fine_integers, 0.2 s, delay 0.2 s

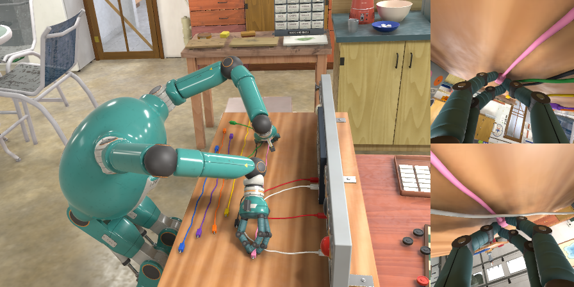R 592 -418 840, 7 -73 -68, 93 -19 31, 0, tips 0 -11 144, 12 12 146, -12 -1 144. L 539 239 839, -3 74 -67, -91 -30 -29, 0, tips 0 8 144, 12 -14 147, -12 0 143. Base. Camera 800 -1381 1717, -25 84 -47, 97 24 -8
59211,-41802,83965,19341,13850,-5135,0,0,-1097,14408,1152,1226,14599,-1151,-92,14395,53902,23913,83889,-20173,12652,6068,0,0,823,14415,1151,-1433,14734,-1152,0,14291,0,0,0

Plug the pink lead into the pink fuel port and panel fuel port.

56935,-41433,87262,18497,14848,-4634,0,0,-164,14030,1152,224,14276,-1151,-538,14242,54108,24274,85622,-19427,13612,5625,0,0,171,14114,1152,-70,14217,-1151,-70,14289,16,7,4
